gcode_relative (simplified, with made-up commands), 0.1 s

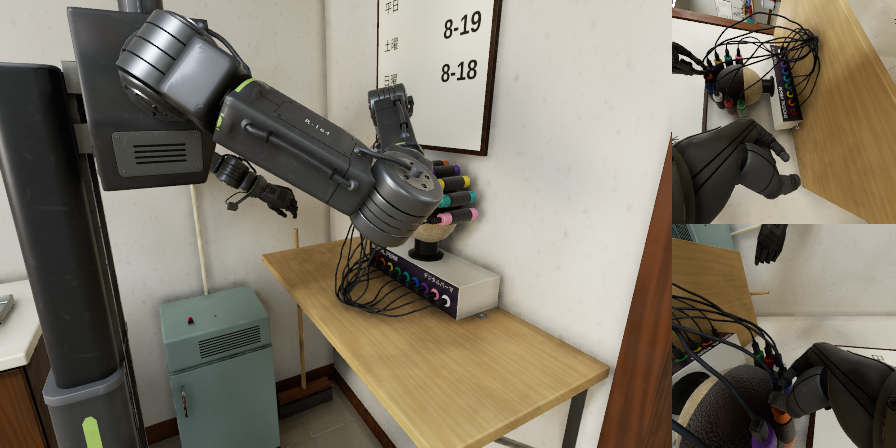R 568 -1 312, 68 0 -73, -1 100 0, 1, tips 15 30 104, 13 49 105, 6 37 54, -8 36 48, -18 35 43. L 386 287 155, 52 44 -73, -64 77 0, 10, tips 13 -23 105, 13 -55 105, 5 -37 62, -8 -34 56, -18 -33 50. Base. Camera 43 -704 444, 43 86 -29, 89 -45 -2

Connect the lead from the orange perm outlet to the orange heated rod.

T1 G91 G1 X2.0 Y0.2 Z-0.3 A0.0 B0.0 C0.0 S0.0
T1 M100 (middle) 0.1 1.0 -0.9
T2 G91 G1 X-0.4 Y0.2 Z-0.1 A0.0 B0.0 C0.0 S10.1
